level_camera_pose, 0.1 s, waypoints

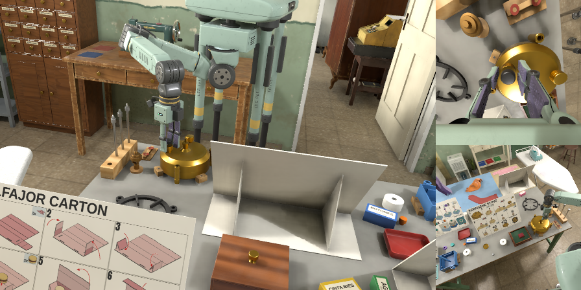R -120 583 1073, 0 100 0, 54 0 84, 37. Base. Camera 1485, 3 47 88, 100 -7 0
R470646518500600500554500584037 B500500500

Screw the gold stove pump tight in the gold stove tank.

R470646518500600500507500600037 B499500500
